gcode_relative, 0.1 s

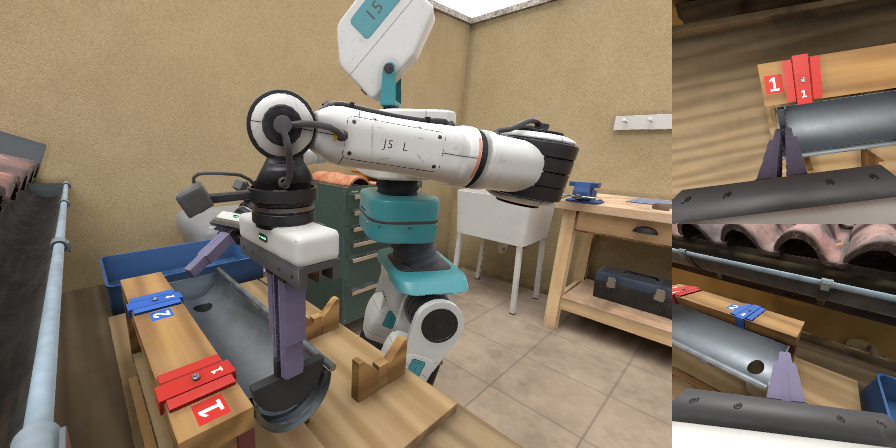R 544 252 175, 54 68 -49, 78 -63 -1, 0. L 325 599 195, 0 0 -100, 55 -84 -1, 7. Base. Camera 302 930 438, -9 -97 -24, -100 9 1

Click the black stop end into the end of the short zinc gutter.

T1 G91 G1 X0.0 Y0.0 Z0.0 A0.0 B0.0 C0.0 S0.4
T2 G91 G1 X0.0 Y0.0 Z0.0 A0.0 B0.0 C0.0 S0.4
